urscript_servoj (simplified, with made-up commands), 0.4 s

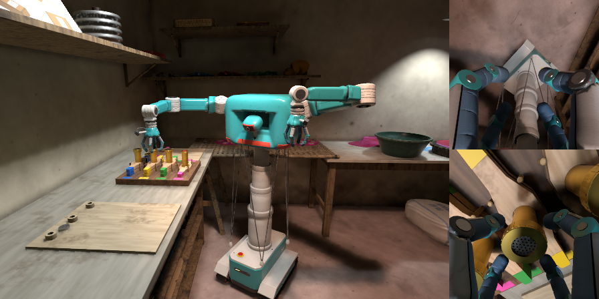R joints 71 69 -67 80 -87 87 -11, 523 -411 146, 1 1 -100, -79 -61 -1, 56, tips 0 -35 123, 35 0 123, 0 35 123, -35 0 123. L joints 78 90 -62 128 -72 91 55, 342 332 239, -1 0 -100, 100 -4 -1, 45, tips 0 29 124, 30 0 123, 0 -29 123, -30 0 123. Torso joints 472. Base. Camera 1441 699 499, -80 -55 -25, -56 83 -1
right: servoj([1.2450, 1.2052, -1.1700, 1.4045, -1.5232, 1.5150, -0.1949])
right: rq_move(141)
right: set_thumb([0.000, -0.035, 0.123])
right: set_index([0.035, 0.000, 0.123])
right: set_middle([0.000, 0.035, 0.123])
right: set_ring([-0.035, 0.000, 0.123])
left: servoj([1.3698, 1.5653, -1.0741, 2.2277, -1.2639, 1.5956, 0.9556])
left: rq_move(164)
left: set_thumb([0.000, 0.029, 0.124])
left: set_index([0.030, 0.000, 0.123])
left: set_middle([0.000, -0.029, 0.123])
left: set_ring([-0.030, 0.000, 0.123])
set_torso([0.472])
set_base([0.000, 0.000, 0.0000])

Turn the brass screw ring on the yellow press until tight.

right: servoj([1.2439, 1.2011, -1.1588, 1.4009, -1.5304, 1.5297, -0.7797])
right: rq_move(147)
right: set_thumb([0.000, -0.033, 0.123])
right: set_index([0.033, 0.000, 0.123])
right: set_middle([0.000, 0.033, 0.123])
right: set_ring([-0.033, 0.000, 0.123])
set_base([0.000, 0.000, 0.0002])
